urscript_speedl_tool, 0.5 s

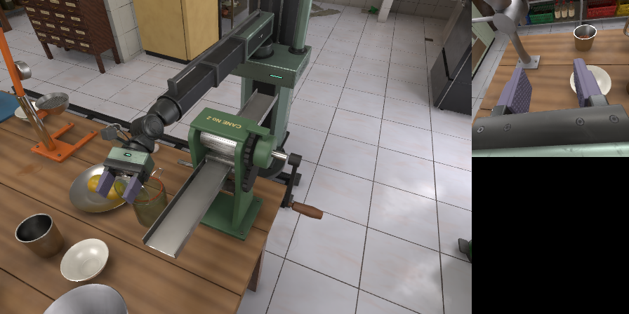R -263 517 412, -23 27 -94, -97 0 24, 56. Base. Camera 755, 1 70 72, 100 -2 0

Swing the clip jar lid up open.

speedl(in_tool([-0.003, 0.001, 0.071, 0.00, -0.12, 0.00]), a=5)
rq_move(103)
set_base([0.000, 0.000, 0.000])
